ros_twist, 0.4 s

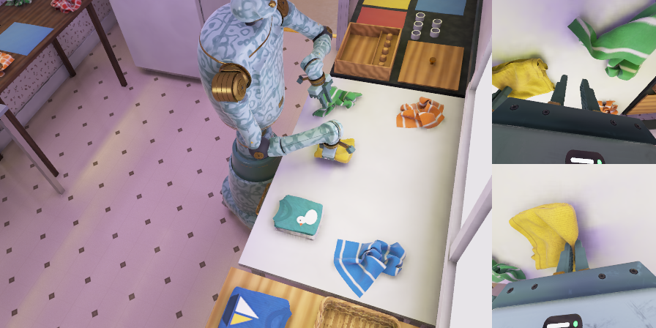R 401 -117 849, -1 22 -97, -1 -97 -22, 6. L 321 111 918, 34 0 -94, 32 94 11, 26. Base. Camera 622 -1232 2279, -30 54 -79, 93 36 -11

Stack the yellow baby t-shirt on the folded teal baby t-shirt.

right_twist: {linear: {x: 0.001, y: 0.016, z: 0.083}, angular: {x: -0.08, y: -0.01, z: 0.00}}
right_gripper: {position: 0.007}
left_twist: {linear: {x: 0.000, y: 0.000, z: 0.000}, angular: {x: 0.00, y: 0.00, z: 0.00}}
left_gripper: {position: 0.026}
cmd_vel: {linear: {x: 0.000, y: 0.000}, angular: {z: 0.000}}
